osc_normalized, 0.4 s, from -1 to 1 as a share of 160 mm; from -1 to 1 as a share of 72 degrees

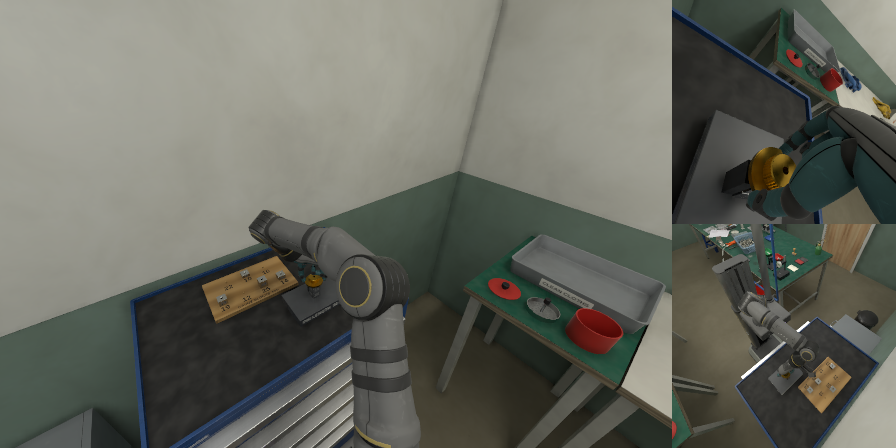R 491 -158 88, 2 1 -100, -44 -90 -2, 28, tips 16 11 105, 13 66 105, 6 37 54. Base. Camera 15 106 605, 69 -49 -53, -58 -82 0

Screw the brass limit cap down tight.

[-0.005, 0.003, -0.001, -0.005, 0.004, -0.185, 0.67, 0.000, 0.000, 0.000, 0.000, 0.000, 0.000, 0.000, 0.000, 0.000, 0.000, 0.000, 0.000]
